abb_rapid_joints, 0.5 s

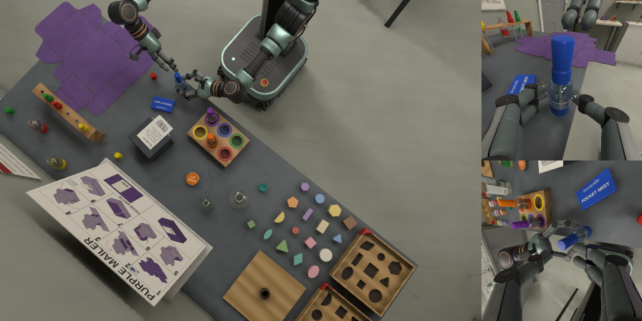R joints 36 -9 68 31 -99 101, 593 -24 162, -1 61 -79, 0 -79 -61, 34, tips 0 -26 146, 12 25 147, -12 25 147. L joints 21 -3 55 67 -65 -5, 591 9 55, 32 -86 -40, -94 -34 -1, 29, tips 0 22 144, 12 -25 147, -12 -24 146. Torso joints 843. Base. Camera 850 504 1303, -13 -10 -99, -63 77 0
T_ROB_R: MoveAbsJ [35.5,-8.7,68.1,31.1,-99.2,101.3], vmax, fine, tool0;
T_ROB_R: g_MoveTo 33.7;
T_ROB_R: Set_thumb [0.0,-25.7,145.8];
T_ROB_R: Set_index [11.5,25.1,147.1];
T_ROB_R: Set_middle [-11.5,25.0,146.6];
T_ROB_L: MoveAbsJ [21.4,-3.1,54.8,66.9,-64.6,-5.3], vmax, fine, tool0;
T_ROB_L: g_MoveTo 29.0;
T_ROB_L: Set_thumb [0.0,21.6,143.6];
T_ROB_L: Set_index [11.5,-25.0,146.8];
T_ROB_L: Set_middle [-11.5,-24.0,146.3];
Set_torso [843.2];
Set_base [0.0,0.0,0.0];

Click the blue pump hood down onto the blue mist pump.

T_ROB_R: MoveAbsJ [35.2,-8.6,66.6,31.1,-97.7,100.3], vmax, fine, tool0;
T_ROB_R: Set_thumb [0.0,-25.7,145.9];
T_ROB_R: Set_index [11.5,25.0,147.1];
T_ROB_R: Set_middle [-11.5,24.9,146.6];
T_ROB_L: MoveAbsJ [21.5,-3.1,54.7,66.9,-64.6,-5.4], vmax, fine, tool0;
T_ROB_L: g_MoveTo 14.5;
T_ROB_L: Set_thumb [0.0,-6.9,130.4];
T_ROB_L: Set_index [11.5,0.8,136.5];
T_ROB_L: Set_middle [-11.5,0.5,136.6];
